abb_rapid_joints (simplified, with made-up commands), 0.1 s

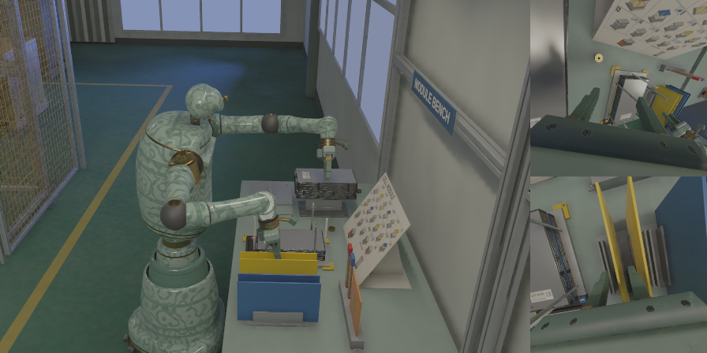R joints 111 92 -101 118 -124 90 -1, 435 -455 146, 26 1 -97, 1 -100 0, 34. L joints 102 9 -76 51 -105 97 11, 638 -3 235, 0 -51 -86, 0 -86 51, 65. Torso joints 256. Base. Camera 387 -1964 1155, 0 90 -43, 100 1 2
T_ROB_R: MoveAbsJ [111.5,92.0,-101.0,117.7,-123.8,90.5,-0.7], v10, fine, tool0;
T_ROB_R: g_MoveTo 33.8;
T_ROB_L: MoveAbsJ [101.8,9.5,-76.2,50.6,-104.8,96.9,11.5], v10, fine, tool0;
T_ROB_L: g_MoveTo 65.1;
Set_torso [255.6];
Set_base [0.0,0.0,0.0];

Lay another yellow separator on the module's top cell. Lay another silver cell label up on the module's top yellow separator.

T_ROB_R: MoveAbsJ [111.4,91.7,-101.1,117.4,-123.8,90.4,-0.7], v20, fine, tool0;
T_ROB_L: MoveAbsJ [101.8,9.6,-76.2,50.5,-104.8,97.0,11.3], v10, fine, tool0;
